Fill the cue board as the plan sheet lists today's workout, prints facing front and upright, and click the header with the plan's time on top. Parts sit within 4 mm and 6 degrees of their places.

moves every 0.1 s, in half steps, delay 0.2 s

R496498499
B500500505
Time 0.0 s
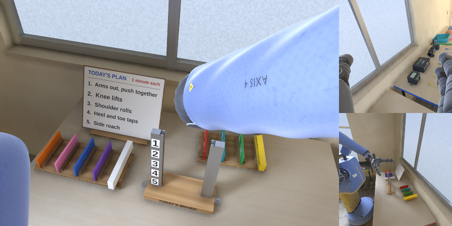C541 R592577367589507544541530414152t500408677i515590678m485590678e537494258

B500500518
B500500535
B500500550
B500500560
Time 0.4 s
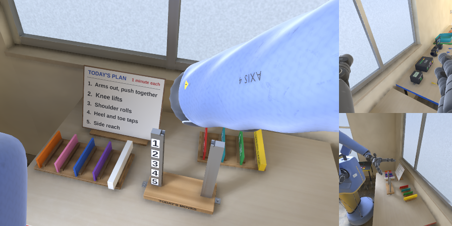C541 R588577373588507548544530415152t500408677i515590678m485590678e537494260

B500500565
B500500564
B500500558
R498496496 B500500548
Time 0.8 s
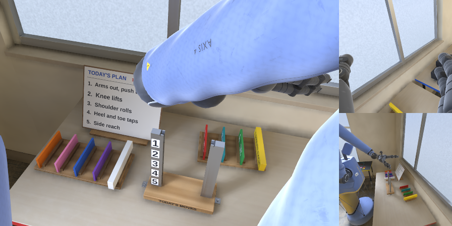C541 R561577400576507564560530426152t500408677i515590678m485590678e534494281

B500500531
B500500514
hold
hold
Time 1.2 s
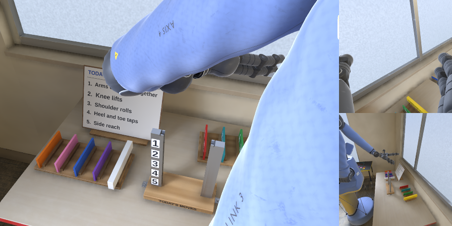C541 R545577412569507572567530432152t500408677i515590678m485590678e531494290

hold
hold
R495510504502500508500t500503500i500497500m500497500
R495526508503502521500t500512500i500489500m500489500
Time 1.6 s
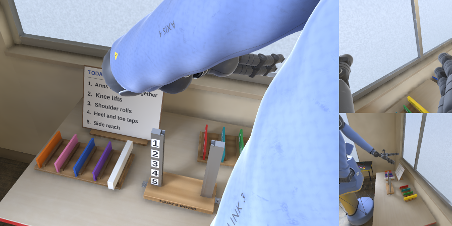C541 R546577411569507572567530432152t500408677i515590678m485590678e531494290

R495546516506506535500i500488500m500488500
R495562523508508546500t500510499i500489499m500489499
R491574528510510554500t500508499i500490499m500490499e556524535
R493578529510512557500t500507500i500489500m500489500e561528535
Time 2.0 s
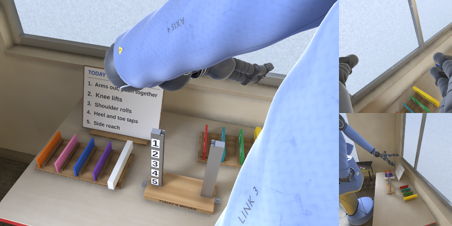C541 R545585414569518570558545432137t500419677i515579679m485579679e535496293

R491580528508516558500t500506500i500488500m500488500e565534540
R493580529508520558500t500506500i500488500m500488500e570538543
R493578529506522557500t500507500i500488500m500488500e567540544
R493578529504524555500t500508500i500488500m500488500
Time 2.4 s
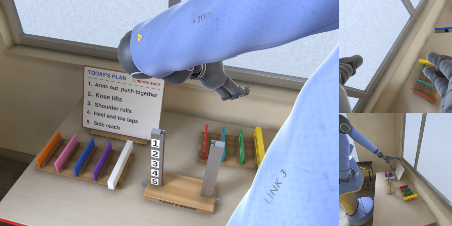C541 R544606422563545564520570431112t500429677i515564678m485564678e549503304

R493578529504528553500t500508500i500488500m500488500
R492580531502530552500t500509500i500488500m500488500
R492580531501532549500t500509500i500488500m500488500e556554549
R495580530501536549500t500510500i500488500m500488500e554556550
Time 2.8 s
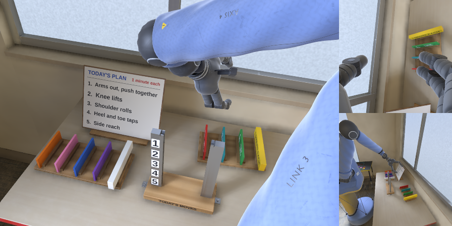C541 R543622428554564554482572433092t500437677i515551678m485551678e559510312

R493578529498538547500t500510500i500489500m500489500e554560552
R495578530496538546500t500510500i500495500m500495500e553564554
R495580530496540543500t500512500i500495500m500495500e549568554
R495580530494542542500t500512500e545572556
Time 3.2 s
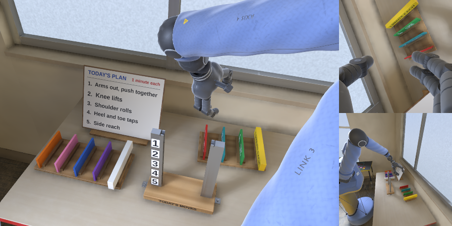C541 R541641435540582540440557444067t500449677i515538678m485538678e569522324

R494582532491546539500t500501500i500499500m500499500
R494582532490548537500t500508499i500492499m500492499
R494582532487548534500t500504500i500499500m500499500
R496580531486546532500t500508499i500495499m500495499e525580557
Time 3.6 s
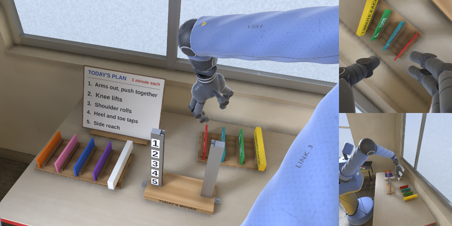C541 R540660442524594524411531468054t500458677i515535678m485535678e577536336

R497578529484546528500t500502500i500503500m500503500e516578556
R495570526484542525500
R494552520488532518500e520576542
R497534512492522512500e522570531
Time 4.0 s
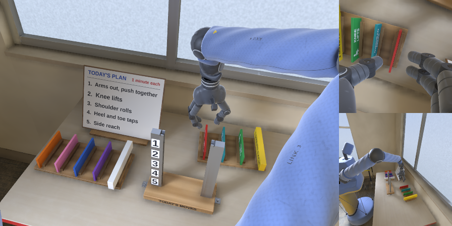C541 R539678448507600506400507500045t500465676i515532677m485532677e582553349

R498514503497512505500e517546518
R497502501499504502500
hold
R497498498
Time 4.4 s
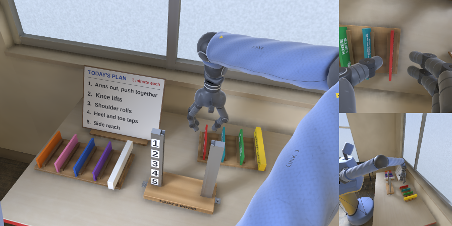C541 R539685451500600500401500514047t500464676i515534678m485534678e586566356

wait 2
R497496498
hold
R497494498
hold
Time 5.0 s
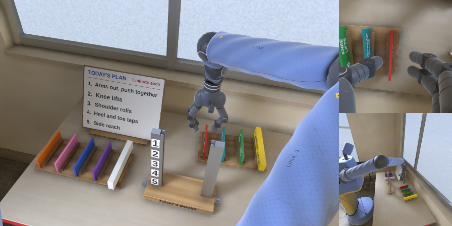C541 R539685450500600500401500514047t500464676i515534678m485534678e586566356

hold
hold
R499510504t500504500i500496500m500496500
R504524512
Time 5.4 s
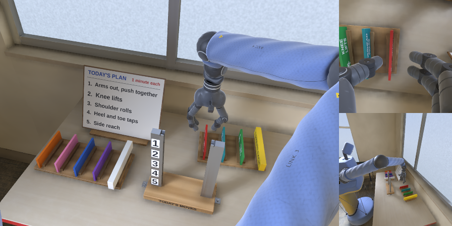C541 R538685450500600500401500514047t500464676i515534678m485534678e586566356

R510538518t500504500
R513548523t500504500i500496500m500496500
R512556525t500504500i500496500m500496500
R511556527t500504500e505562529
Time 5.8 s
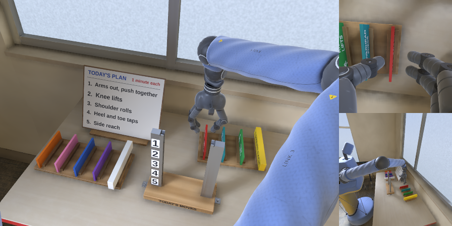C541 R541693454500600500401500514039t500469676i515530678m485530678e585572360

R507554522t500504500i500496500m500496500e507564526
R505550515t500504500i500496500m500496500
R501536510t500504500
R500526507t500504500i500496500m500496500
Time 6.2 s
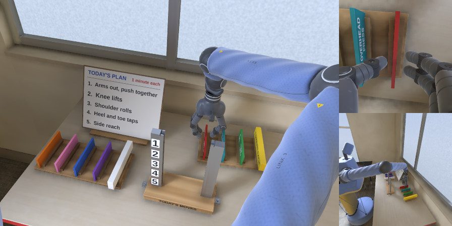C541 R543706460500600499401500514029t500474676i515525678m485525678e586582365

R498514503t500504501i500496501m500496501
Rt500504501
Rt500504500i500496500m500496500
R498496499t500506500i500494500m500494500
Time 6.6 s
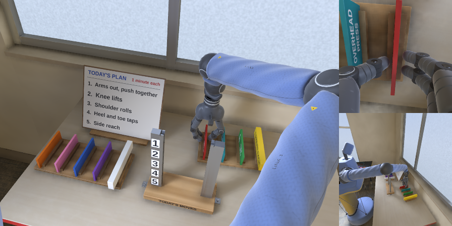C541 R543710461500600500401500514020t500479677i515521678m485521678e585585366

Rt500506500
Rt500505500i500495500m500495500
Rt500506500i500494500m500494500
Rt500506500i500494500m500494500
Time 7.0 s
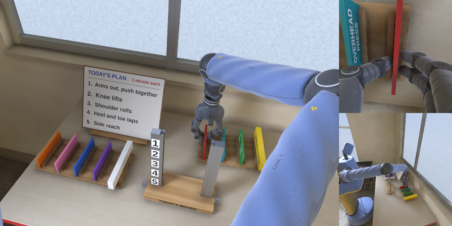C541 R543710461500600500401500514008t500485677i515516678m485516678e585585366

Rt500501500i500499500m500499500
Rt500508496i500495497m500495497
Rt500515492i500489494m500489494
Rt500520490i500485493m500485493
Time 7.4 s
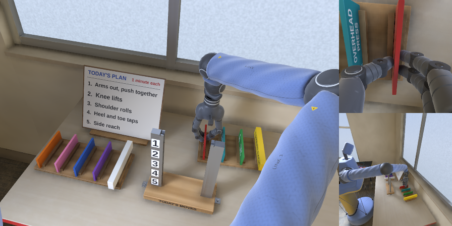C541 R543710461500600500401500514005t500486678i515514679m485514679e585585366

Rt500518491
Rt500518491i500485494
hold
R497494498
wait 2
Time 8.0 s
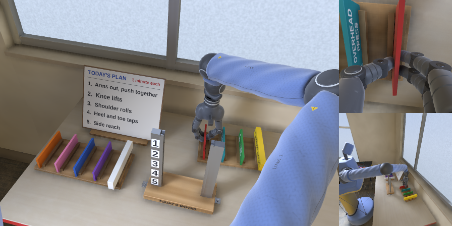C541 R543710461500600500401500514002t500488676i515513678m485513678e585585366

hold
R498478499
R497458498
R494434491500494500500
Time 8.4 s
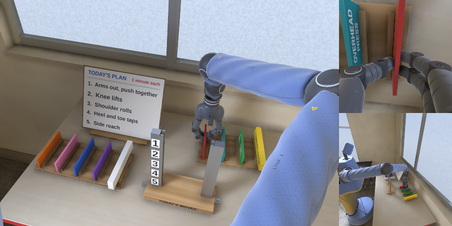C541 R543709461500600500401500514002t500488676i515513678m485513678e585585366

R492418480500486500500e496452481
R487410470500474500500
R483414460498468499500
R484422456498466499500
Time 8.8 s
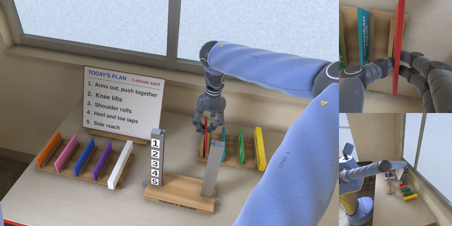C541 R541692457500600501400500503002t500488676i515513678m485513678e586574360

R484428456498464499500
R483430457497464501500e500452467
R481428456497464501500e498452467
R481428456498464499500e499456466
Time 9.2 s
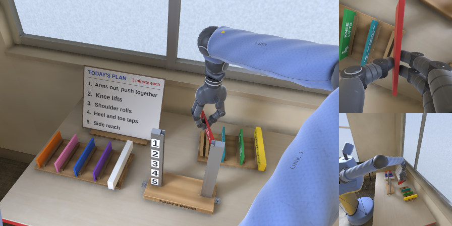C541 R538677448500600501403500477002t500488676i515513678m485513678e587562352

R482430455498464499500e499458466
R482430455497464501500e499458466
R483430457499466502500e499460466
R483432457499466502500e497462465
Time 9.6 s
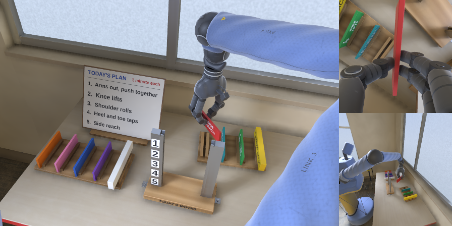C541 R535663439501600501411501454002t500488676i515513678m485513678e587554345

R482432455498464499500
R480436454498464499500
R479440452497466501500
R480444451499466502500
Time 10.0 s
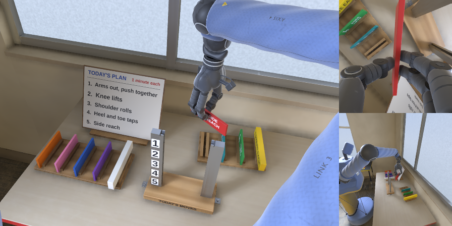C541 R532649430500600501427501432002t500488676i515513678m485513678e587545336

R479450448500464500500e500470460
R477458444498464499500e499472461
R475464440498466499500e503478463
R474474437498466499500e510484463
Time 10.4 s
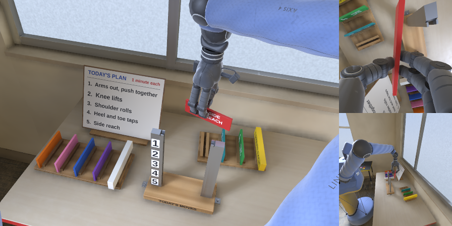C541 R528638419500600501448501415002t500488676i515513678m485513678e587538327

R475480436497466501500e514490464
R480490446497474501500e513496473
R483494460499482502500e510498481
R489498481499490502500
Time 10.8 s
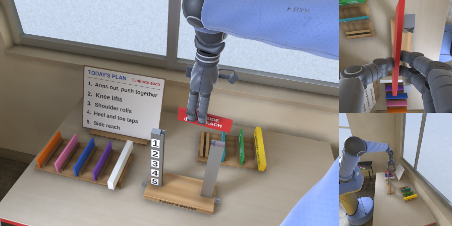C541 R523633405500600500471501404002t500488676i515513678m485513678e588533318

R494498494
hold
hold
R486500496499500497500
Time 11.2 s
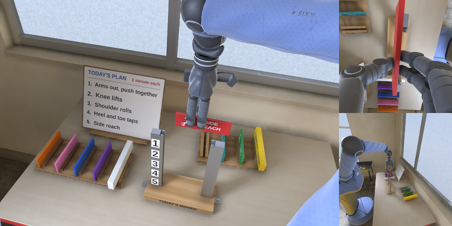C541 R521633402500600500477500403002t500488676i515513678m485513678e590532315

R474504495
R463508495499500497500
R458512494499498494500
R463512495499498494500
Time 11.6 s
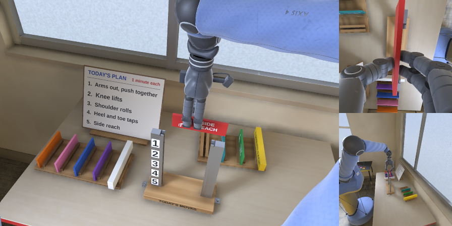C541 R518634401501600500477500403002t500488676i515513678m485513678e588532317

R472512496499500494500
R483514496498500492500
R489516498498500492500
R494518498499500494500
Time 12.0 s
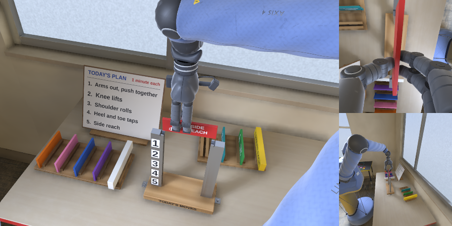C541 R512638400506600499478500403002t500488676i515513678m485513678e583530322

R497518498499500497500e495504511
R496512499
R493506500
R496506499501500503500
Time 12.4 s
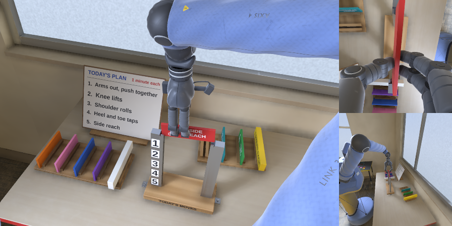C541 R511642401509600498478500403002t500488676i515513678m485513678e579530326

R498508499501500506500
R499510497503500507500
R499512497503500507500
R501518498502500508500
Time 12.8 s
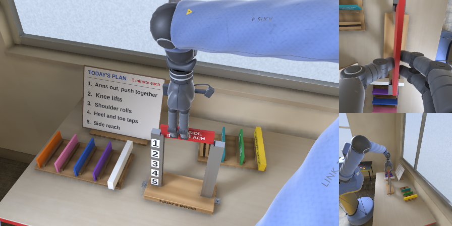C541 R511645401506600499478500403002t500488676i515513678m485513678e582533326

R503522499502500508500
R500516500
hold
hold
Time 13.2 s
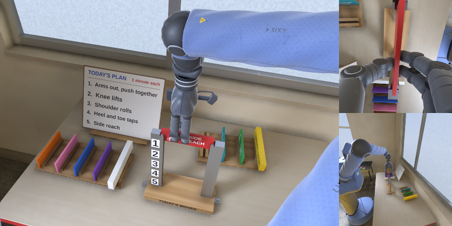C541 R511649401501600499478500403002t500488676i515513678m485513678e588537326

hold
R498516499502500501500
R498538499e515522510
R500564500e515532524
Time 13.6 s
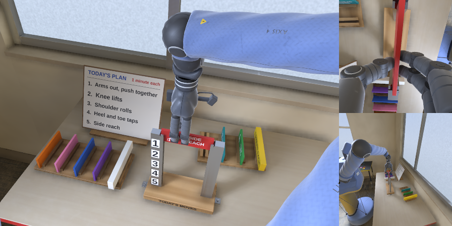C541 R511650401501600500478500403002t500488676i515513678m485513678e588538326

R498582499e516542534
R498596499e517550540
R499598497e514552540
R497598498502500501500e513552542
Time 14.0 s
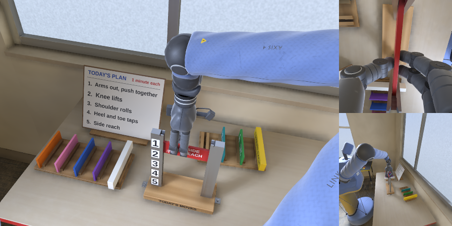C541 R512665401501600500478500403002t500488676i515513678m485513678e590543331

R497596498e511554541
R499598497e510558543
R498596499e510564543
R498580499e522580539
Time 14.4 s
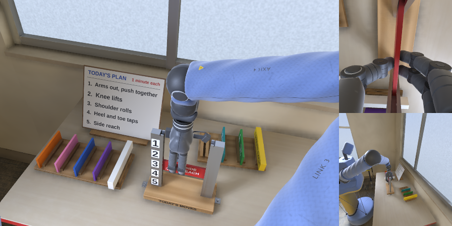C541 R512691401500600500478500403002t500488676i515513678m485513677e591557343

R499564497e526578529
R499544497
R497526498
R497510498
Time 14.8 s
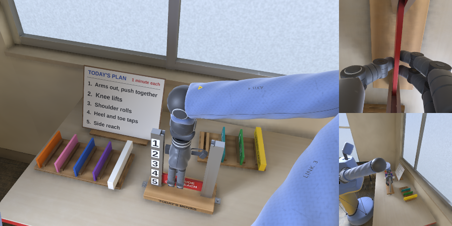C541 R512705401500600500477500403002t500488676i515513678m485513677e594569349

hold
hold
R498496499t500514494i500489496m500489496
R498490499t500505498i500496499m500496499
R497476498t500499500i500501500m500501500
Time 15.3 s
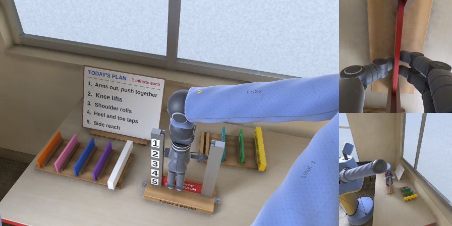C541 R512707401500600500477500403002t500488676i515513678m485513677e595572351

R497462501t500498500i500502500m500502500
R501450513t500497500i500503500m500503500
R506448530t500496500i500504500m500504500
R513462561t500487500i500511499m500511499e486486503
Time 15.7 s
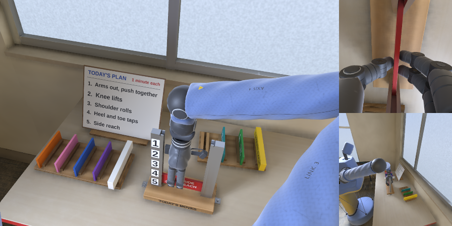C541 R512702401500600500478500403007t500486677i515515678m485515678e595570349

R516480592t500486499i500510497m500511497e477494521
R513488614500506500500t500488500i500499495e466504537
R502494624503514499500t500494500i500486496m500485496e459510547
R477500593501524498500i500494499m500493499
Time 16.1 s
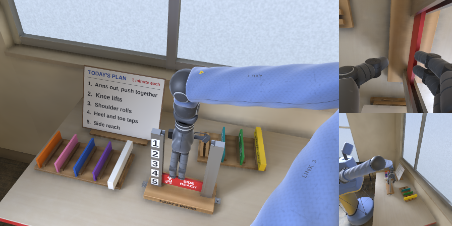C541 R515695419500600499476499403042t500472676i515536678m485536678e590566352

R453494567504532498500i500495501m500495501
R438494543504536498500i500497501
R432496527503538499500
R431498517503538499500e459514537
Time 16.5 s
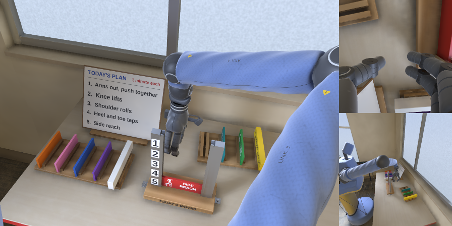C541 R509695434500600499459499409038t500470677i515530678m485530678e582568361

R433498511501538498500e458510535
R432496505500538500500e462514532
R431496503502538501500e463516531
R433498499502538501500e465516527
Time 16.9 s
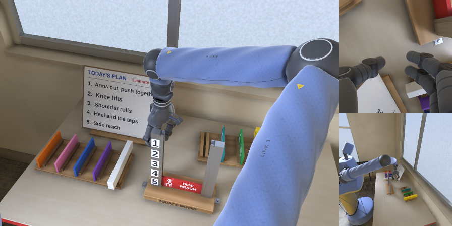C541 R492695438500600499432500427037t500470677i515529678m485529678e570571371

R434496495500538500500
R434496490500536500500
R434496488502536501500
R433498482500538500500
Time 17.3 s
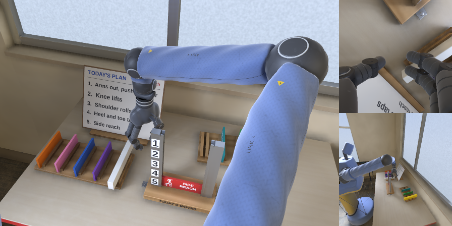C541 R479695437500600500415500447037t500470677i515529678m485529678e563573375

R435498479500538500500
R433496475500536500500e465508520
R435496472500536500500e457488515
R436496470500538500500e451476509
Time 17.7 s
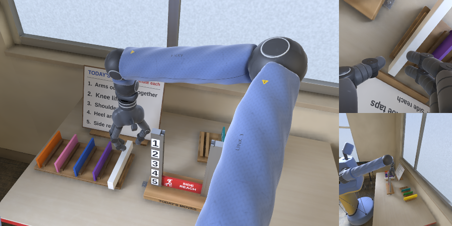C541 R464695433500600500403500476037t500470677i515529678m485529678e554576381

R436496470500538500500e456490512
R436496470500538500500e465508517
R439498472500536500500
R447498475500530500500
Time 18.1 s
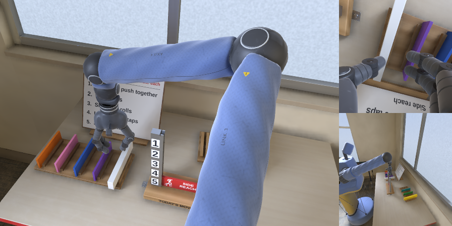C541 R451694427501600500400501501037t500470677i515529678m485529678e546572383

R458496480502522501500
R477498487502512501500
hold
R498498499
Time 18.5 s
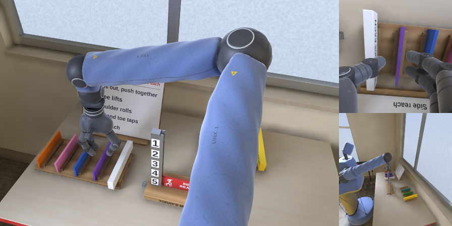C541 R441694422500600501402500522037t500470677i515529678m485529678e539574386

hold
hold
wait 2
R498500499
hold
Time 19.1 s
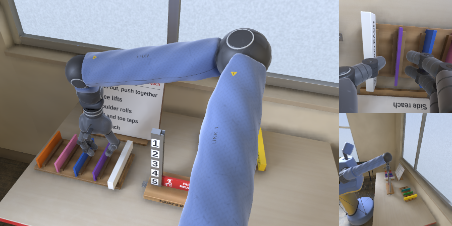C541 R441694422500600500402500522037t500470677i515529678m485529678e539575386

hold
hold
R497508505t500509500i500492500m500492500
R496518514498502499500t500502500i500499500m500499500
R493532524t500508498i500494499m500494499
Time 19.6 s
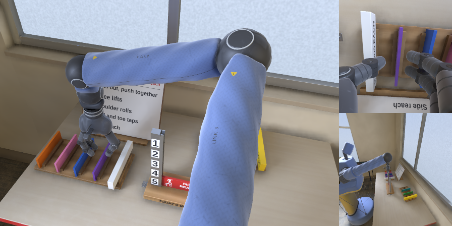C541 R441695422500600500402500522037t500470677i515529678m485529678e539575386

R494540532500502500500t500505500i500495500m500495500
R498544525t500504500i500496500m500495500e488528514
R501544517t500503501i500496501m500496501
R500534512t500503500i500496500m500496500
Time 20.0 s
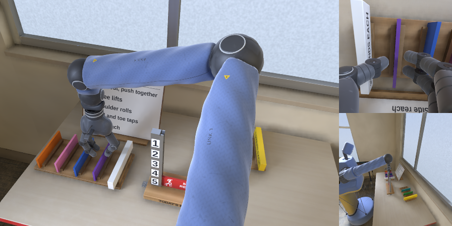C541 R441701428500600499403500523024t500477676i515524678m485523678e536580389

R500526507t500506498i500495499m500495499
R499514502t500501500i500497500m500498500
R498504499t500505499i500496499m500496499
Rt500498501i500501500m500501500
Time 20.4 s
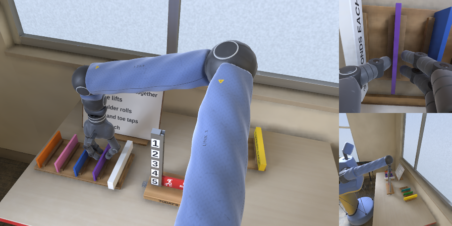C541 R441710431500600499403500523015t500481676i515519678m485518678e535585391

Ri500501500m500501500
Ri500501501m500501501
Rt500503500i500497500m500496500
Rt500504500i500496500
